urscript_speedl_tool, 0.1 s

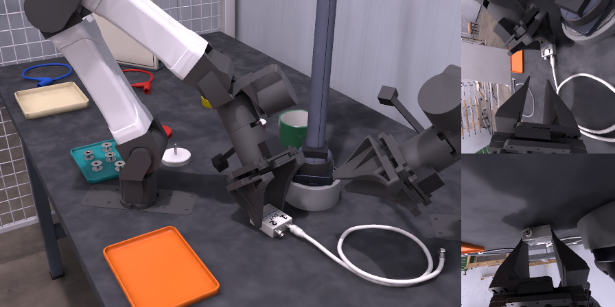R 60 511 699, 42 77 -47, 74 1 67, 44. L 169 407 648, -77 64 2, 63 75 17, 31. Camera 526, 0 49 87, 100 0 0

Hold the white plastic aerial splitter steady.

speedl(in_tool([-0.107, 0.059, -0.107, -0.07, -0.31, 0.12]), a=5) # right
rq_move(139) # right
speedl(in_tool([0.000, 0.003, 0.003, -0.02, 0.00, -0.17]), a=5) # left
rq_move(150) # left
